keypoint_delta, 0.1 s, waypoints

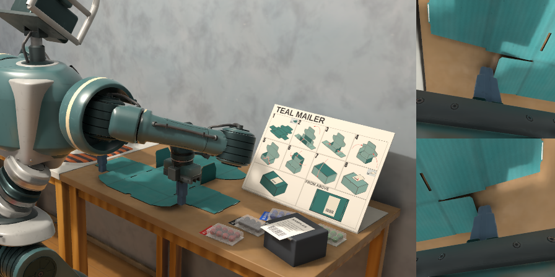R -54 656 1434, 0 100 0, 75 0 -66, 0. L -335 656 1674, 1 100 0, 75 0 -66, 0. Base. Camera 684, 1 31 95, 100 -4 0

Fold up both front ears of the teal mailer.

R500510500498500501498500501 L499509500501501498501501498 B500500500
